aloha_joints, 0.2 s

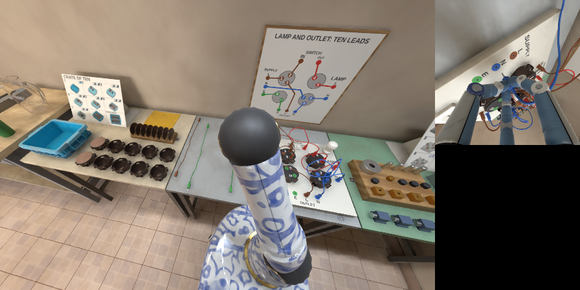R joints -60 30 -47 131 -45 22 113, 471 -17 91, 36 -50 -78, 48 -62 62, 3, tips 0 -4 142, 12 3 146, -11 4 145. Torso joints 519. Base. Head 12 52. Camera 14 167 717, 61 12 -78, 20 -98 0
[-1.045, 0.515, -0.822, 2.289, -0.791, 0.381, 1.972, 0.02, 0.000, -0.004, 0.142, 0.012, 0.003, 0.146, -0.011, 0.004, 0.145, 0.519, 0.000, 0.000, 0.000, 0.202, 0.900]

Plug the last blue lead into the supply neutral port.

[-1.037, 0.541, -0.819, 2.291, -0.790, 0.351, 1.983, 0.06, 0.000, 0.007, 0.135, -0.013, -0.007, 0.128, 0.013, -0.007, 0.128, 0.519, 0.000, 0.000, 0.000, 0.202, 0.900]
